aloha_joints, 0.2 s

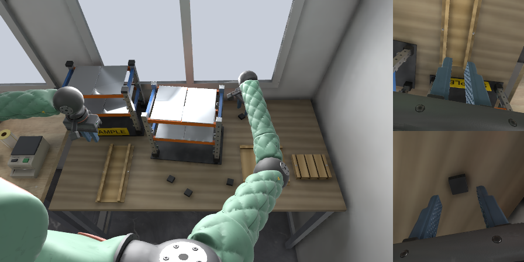R joints 49 27 -38 55 45 -89 62, 966 -397 64, 0 0 -100, 77 64 0, 50. L joints 78 56 -88 133 -101 89 -103, 557 192 313, 0 0 -100, 1 100 0, 19. Torso joints 911. Base. Camera 51 -285 1107, 58 9 -81, 11 -99 -3
[1.361, 0.978, -1.532, 2.324, -1.758, 1.548, -1.802, 0.17, 0.855, 0.473, -0.670, 0.962, 0.777, -1.559, 1.076, 0.45, 0.911, 0.000, 0.000, 0.000]

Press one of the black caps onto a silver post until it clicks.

[1.361, 0.978, -1.532, 2.324, -1.758, 1.548, -1.802, 0.17, 0.851, 0.460, -0.672, 0.926, 0.769, -1.530, 1.062, 0.45, 0.911, 0.000, 0.000, 0.000]
